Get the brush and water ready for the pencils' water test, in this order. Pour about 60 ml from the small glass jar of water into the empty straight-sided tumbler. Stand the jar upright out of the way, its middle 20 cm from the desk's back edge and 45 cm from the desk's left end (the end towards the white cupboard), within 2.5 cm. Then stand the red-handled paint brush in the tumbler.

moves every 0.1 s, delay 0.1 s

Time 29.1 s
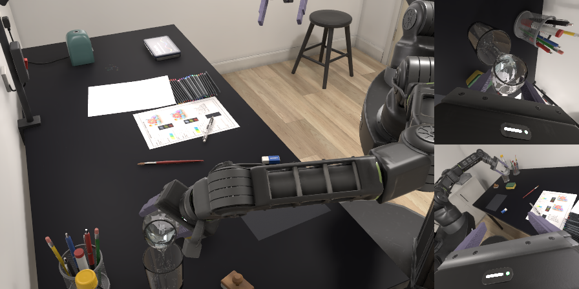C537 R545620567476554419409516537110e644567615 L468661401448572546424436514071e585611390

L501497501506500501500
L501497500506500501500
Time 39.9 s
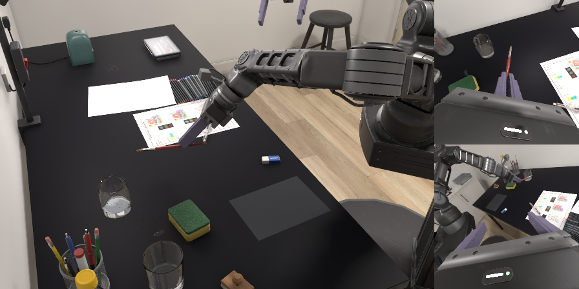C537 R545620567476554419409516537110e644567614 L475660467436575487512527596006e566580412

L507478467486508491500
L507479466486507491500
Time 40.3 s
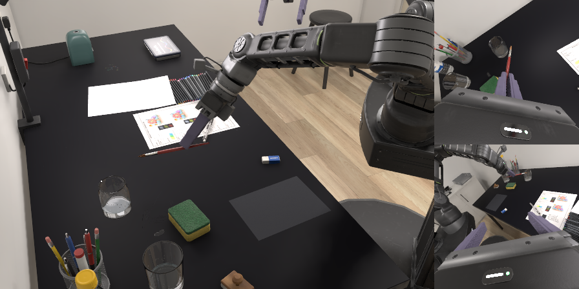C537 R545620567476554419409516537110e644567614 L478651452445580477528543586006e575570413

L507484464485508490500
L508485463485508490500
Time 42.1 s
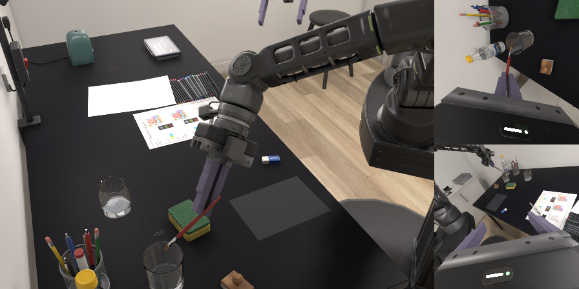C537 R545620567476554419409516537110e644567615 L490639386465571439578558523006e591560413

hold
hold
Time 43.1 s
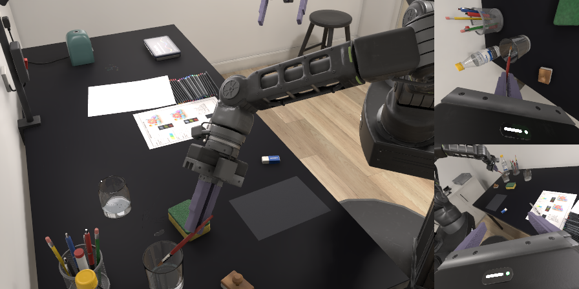C537 R545620567476554419409516537110e644567614 L485653386465571439578558523006e584569407

L495519501
L497513501
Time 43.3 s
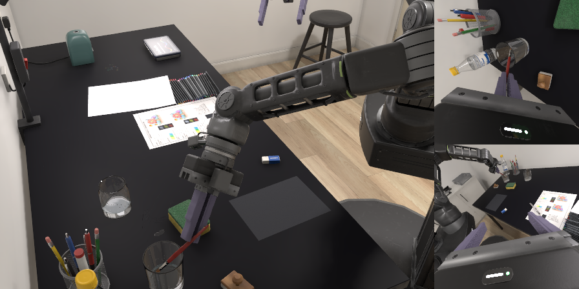C537 R545620567476554419409516537110e644567614 L483659386465571439578558523006e580575405

L498508501
L498505501
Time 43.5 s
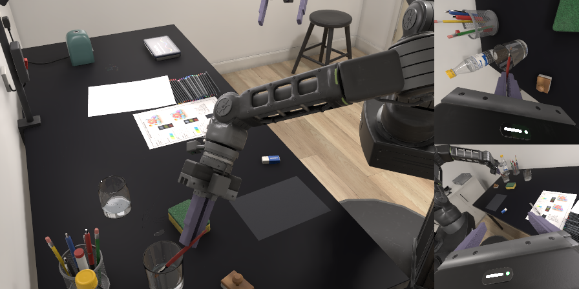C537 R545620567476554419409516537110e644567614 L482661386465571439578558523006e579576404

L500503500
L501502500
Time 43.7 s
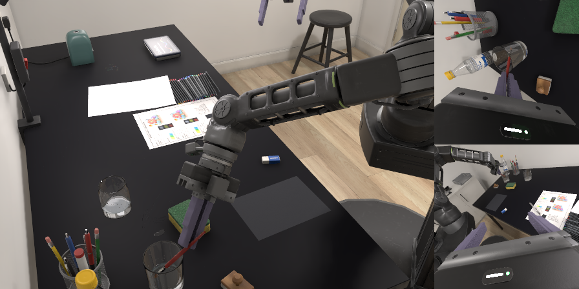C537 R545620567476554419409516537110e644567614 L482663386465571439578558523006e578578404

L501500500
hold
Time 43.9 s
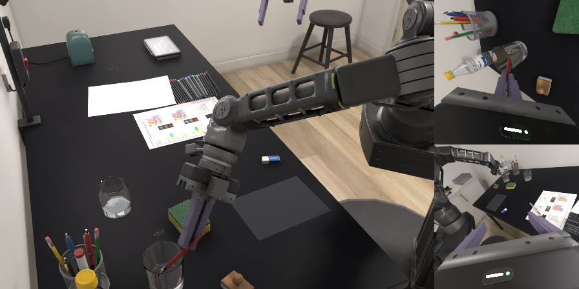C537 R545620567476554419409516537110e644567615 L482663386465571439578558523006e578578404

hold
L501499500500500500520
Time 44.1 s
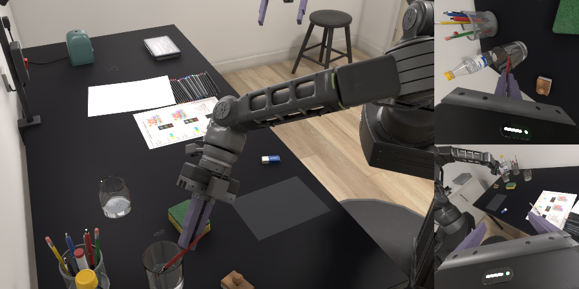C537 R545620567476554419409516537110e644567615 L482663386465571439578558523006e578578404

hold
hold
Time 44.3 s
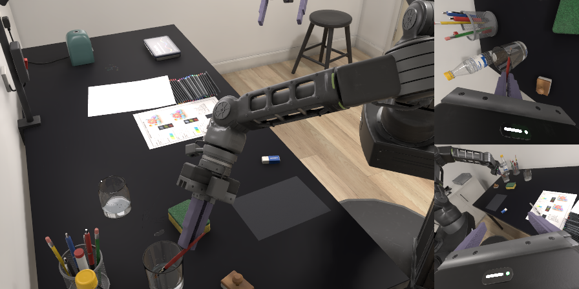C537 R545620567476554419409516537110e644567615 L482663386465571439578558523006e578578404

hold
hold
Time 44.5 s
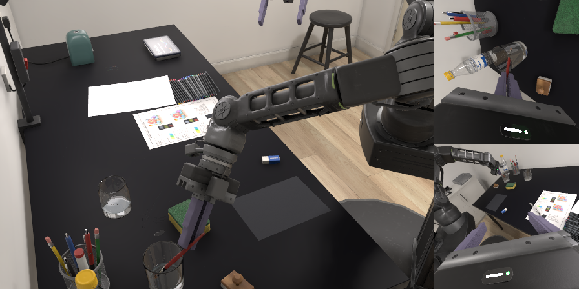C537 R545620567476554419409516537110e644567615 L482663386465571439578558523009e578578404

hold
hold
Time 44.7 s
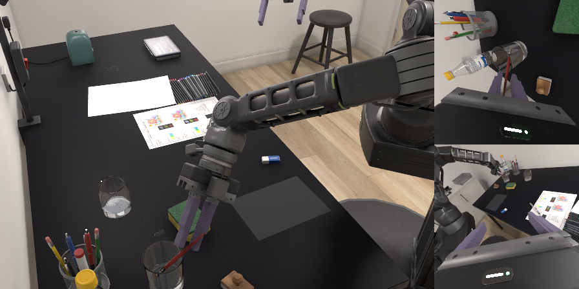C537 R545620567476554419409516537110e644567615 L482663386465571439578558523026e578578404

hold
L502497502
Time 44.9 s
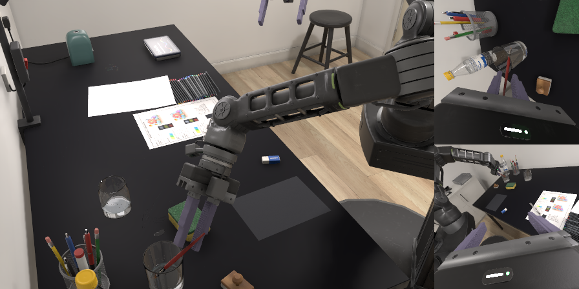C537 R545620567476554419409516537110e644567615 L482663386465571439578558523026e578578404

L503494504
L506486508500500500540
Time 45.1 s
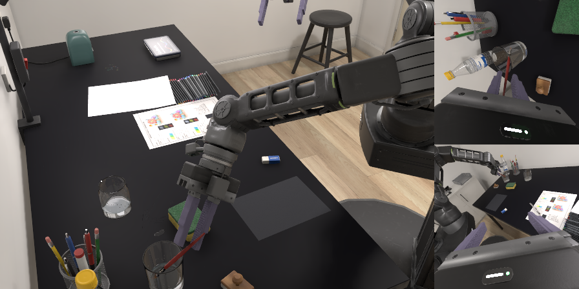C537 R545620567476554419409516537110e644567615 L482662387465571439578558523026e578578404

L509477513500500500540
L510467516500500500540e509475513
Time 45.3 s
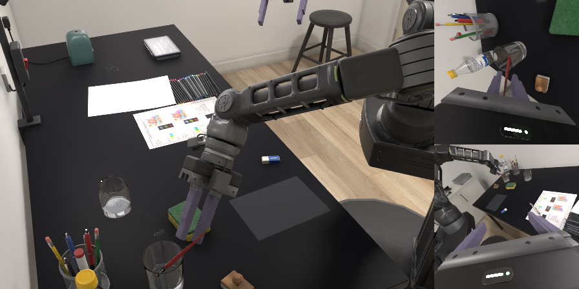C537 R545620567476554419409516537110e644567615 L484657390465571439578558522031e580574406

L510460516500499500539e512471517
L509458514
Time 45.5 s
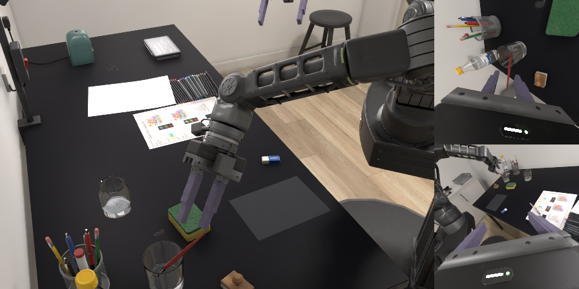C537 R545620567476554419409516537110e644567615 L486648394465571439578558523049e583567410

L508462512
L506471508
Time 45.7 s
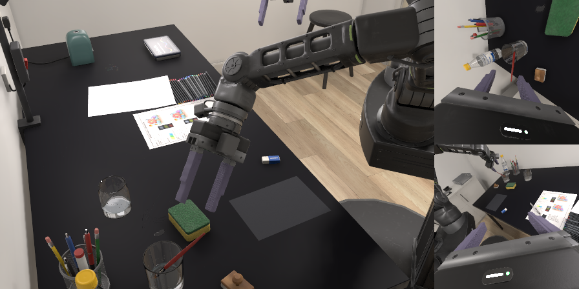C537 R545620567476554419409516537110e644567615 L487642396465571439578558523062e585564412

L504481505
L502490503
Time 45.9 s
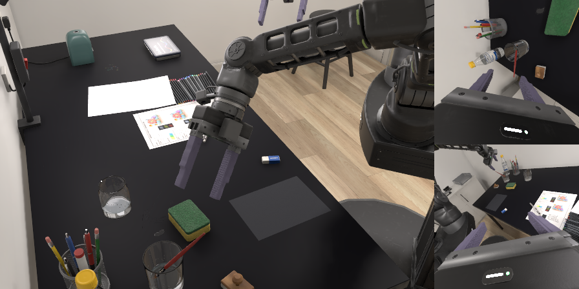C537 R545620567476554419409516537110e644567615 L488636397465571439578558523070e587560414

L501496501
hold
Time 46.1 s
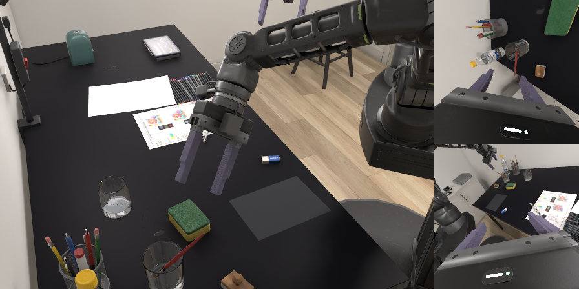C537 R545620567476554419409516537110e644567615 L488635398465571439578558523070e588559415

hold
hold
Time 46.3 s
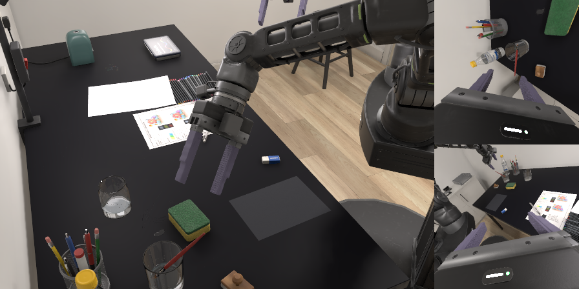C537 R545620567476554419409516537110e644567615 L488635398465571439578558523070e588559415

L501499500
hold
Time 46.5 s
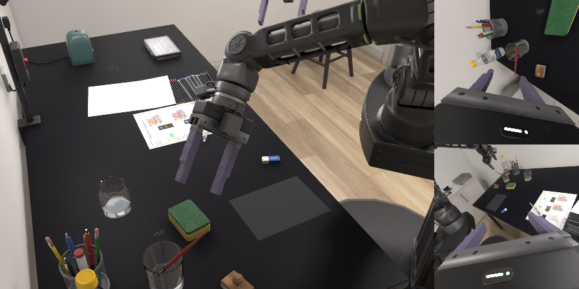C537 R545620567476554419409516537110e644567615 L488635398465571439578558523070e588559415

hold
hold
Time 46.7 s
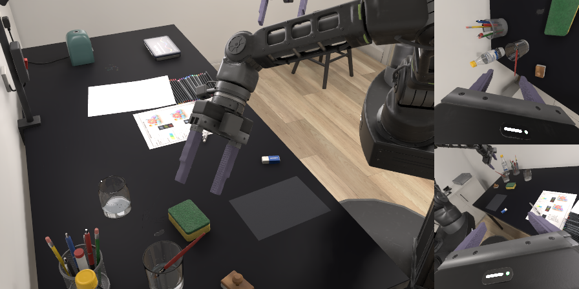C537 R545620567476554419409516537110e644567615 L488635398465571439578558523070e588559415

hold
hold
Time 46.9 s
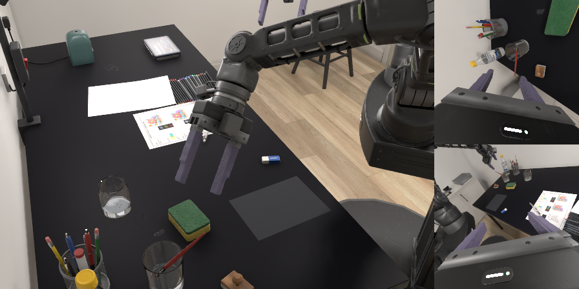C537 R545620567476554419409516537110e644567615 L488635398465571439578558523070e588559415

hold
hold
